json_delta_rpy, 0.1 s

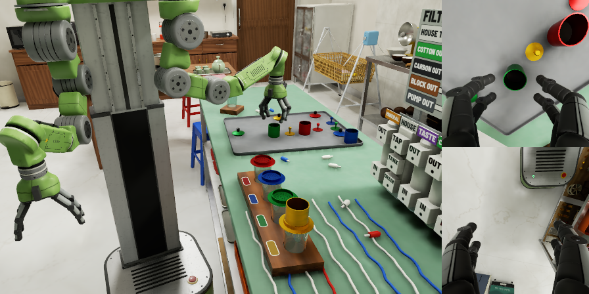R 357 -286 58, 0 0 -100, 0 100 0, 126, tips 18 -74 147, 18 74 147, -18 74 147, -18 -74 147. L 27 597 93, 0 -1 -100, 89 46 0, 69, tips 19 42 146, 18 -43 146, -18 -43 147, -18 42 147. Base. Camera 1167 -124 579, -84 34 -42, 39 92 -4

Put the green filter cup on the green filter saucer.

{"left": {"position": {"x": 0.1, "y": -1.1, "z": -6.3}, "grip": 0.38, "thumb": {"thumb_x": 0.0, "thumb_y": -3.4, "thumb_z": 0.0}, "index": {"index_x": 0.0, "index_y": 3.3, "index_z": 0.0}, "middle": {"middle_x": 0.0, "middle_y": 4.3, "middle_z": 0.0}, "ring": {"ring_x": 0.0, "ring_y": -4.3, "ring_z": 0.0}}}
